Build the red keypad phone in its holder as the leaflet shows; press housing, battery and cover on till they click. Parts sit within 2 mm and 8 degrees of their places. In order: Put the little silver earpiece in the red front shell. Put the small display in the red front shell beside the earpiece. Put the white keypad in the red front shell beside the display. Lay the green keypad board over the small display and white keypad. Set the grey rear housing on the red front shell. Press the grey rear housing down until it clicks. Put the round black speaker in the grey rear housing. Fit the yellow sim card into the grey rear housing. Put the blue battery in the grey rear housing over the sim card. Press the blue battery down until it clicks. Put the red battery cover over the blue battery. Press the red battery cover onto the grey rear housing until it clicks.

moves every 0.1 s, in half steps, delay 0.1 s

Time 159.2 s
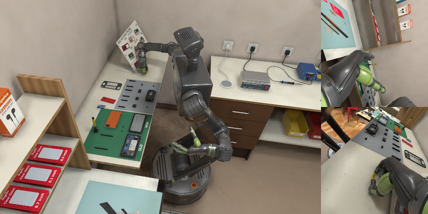C543 R481794663523597494476500403011t518528606i518564608m506544572r490540563l479539557e535734657 L531726440438473574578468554096t515512623i521394624m504394625r487393622l472396602e596771482

Rm500500497l501501498
Rm500500497r500500497l500500498
R500500498
R500494498m500500497r500501498l500500498
R498482496502500500500
R498466492506500504500t499502498i500495498m500501498r500501499l500501499e524474509
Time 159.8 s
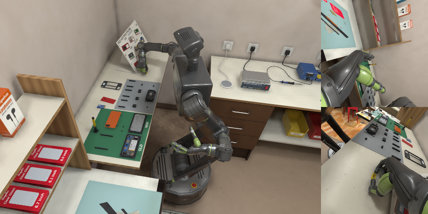C543 R481794663523597494475500403011t518528607i518564608m506544567r490540559l479539554e535734657 L531726440438473574578468554096t515512623i521394624m504394625r487393622l472396602e596771482

R502456484512500510500t499501499i500496499r500501499e546478507
R505458468522498517500m500500501r500501500l500501501e564506496
R507466454529498521500m500499502r500500501e570528486
R508472446533498525500m500499502
R510478432535498531500
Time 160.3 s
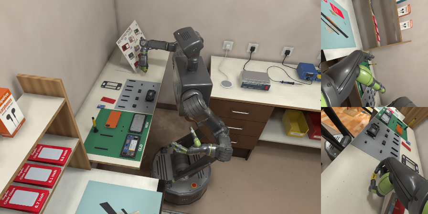C543 R482785658511599510476513404011t518528607i518564609m506544566r490542559l478541554e549734656 L531726440438473574578468554096t515512623i521394624m504394625r487393622l472396602e596771482

R514484416535498535500
R517492402531496537500
R515496394521494535500
R515496388507492526500
R515496388494490516500
